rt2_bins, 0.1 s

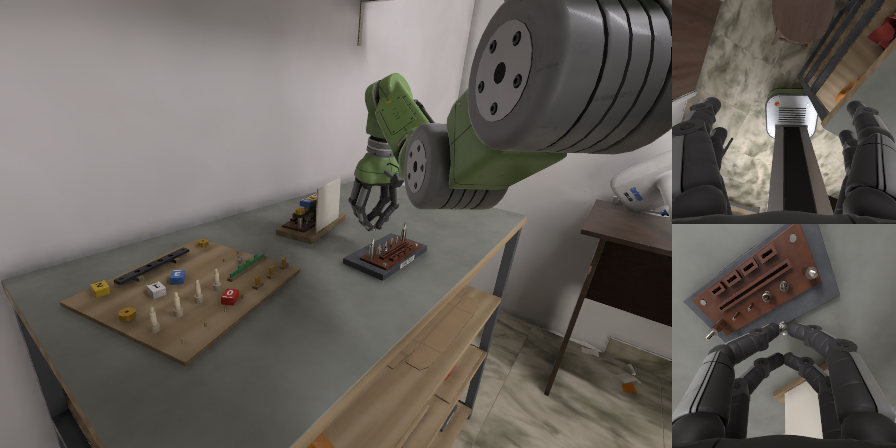R 217 -629 79, 6 -9 -99, 85 52 0, 6, tips 19 -11 147, 18 11 148, -18 6 146, -18 -7 146. L 452 79 191, 0 0 -100, 0 -100 0, 126, tips 18 74 147, 18 -74 147, -18 -74 147, -18 74 147. Base. Camera 190 102 357, 13 -92 -37, -99 -16 6

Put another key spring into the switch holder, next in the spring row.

0 120 126 125 128 128 126 255 128 128 128 129 127 128 128 128 128 128 128 128 128 128 128 128 128 128 0 128 128 128 128 128 128 128 128 128 128 128 128 128 128 128
